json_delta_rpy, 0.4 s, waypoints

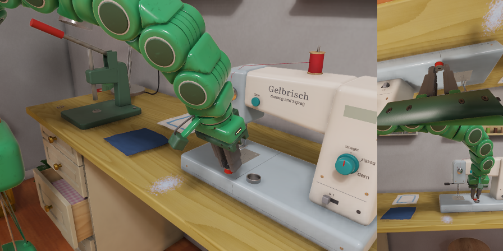R 638 513 907, -5 41 -91, -99 -11 1, 18. Camera 1031 102 1217, -74 56 -38, 61 79 0

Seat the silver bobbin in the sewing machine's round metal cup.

{"arm": {"position": {"x": 19.1, "y": 51.2, "z": -8.3}, "rotation": {"roll": 0.1, "pitch": -0.3, "yaw": -0.1}, "grip": 0.16}}
